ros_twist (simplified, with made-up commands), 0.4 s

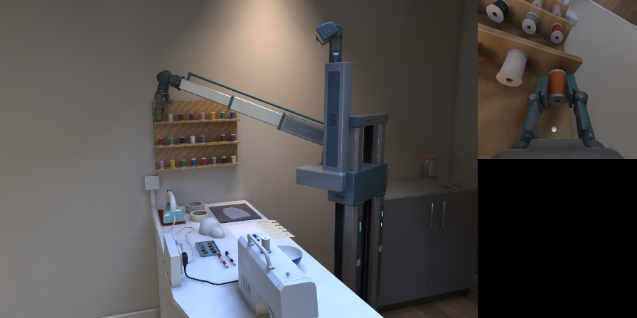R 858 596 1341, 36 -2 -93, 6 100 0, 26. Base. Camera -1065 1816 1457, 71 -69 -17, -70 -72 -2

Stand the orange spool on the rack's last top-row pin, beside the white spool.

twist: {linear: {x: 0.000, y: 0.000, z: -0.023}, angular: {x: 0.00, y: 0.00, z: 0.00}}
gripper: {position: 0.017}
cmd_vel: {linear: {x: 0.000, y: 0.000}, angular: {z: 0.000}}
